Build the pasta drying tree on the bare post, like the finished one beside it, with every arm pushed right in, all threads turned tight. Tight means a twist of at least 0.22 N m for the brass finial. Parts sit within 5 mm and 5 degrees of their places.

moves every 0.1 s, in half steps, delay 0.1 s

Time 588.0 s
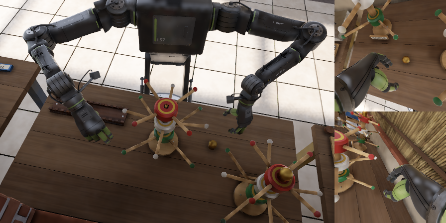C559 R455700345528596499557483420030t515524624i523569626m507569625r490540566l479539559e389671428 L579735378470592525462464585058t515490625i523417625m506417625r490460566l478461559e644659429

R468510541500498456500e487502543 L476542462468518468500e461534430
R477508532497498464500e487494548 L481536463472516473500
R486504522496500477500e493498532 L488524475481510482500
R492502512499502487500e497500517 L494512487490504492500
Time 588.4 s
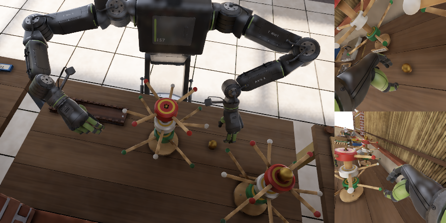C559 R448702354558581499549464420030t515524624i523569626m507569625r490540566l479539559e384672444 L575745370496600505469494595058t515490625i523417625m506417625r490460566l478461559e636664414

Re498496505 L498506495494502496500
hold
hold
hold
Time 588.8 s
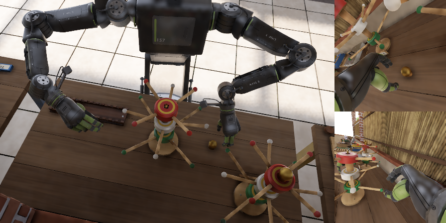C559 R447702355563578498546461420030t515524624i523569626m507569625r490540566l479539559e383671446 L574747368500600500471500596058t515490625i523417625m506417625r490460566l478461559e634666411

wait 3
R503502501 L503500501
R503502503 L503500503
R503500503
hold
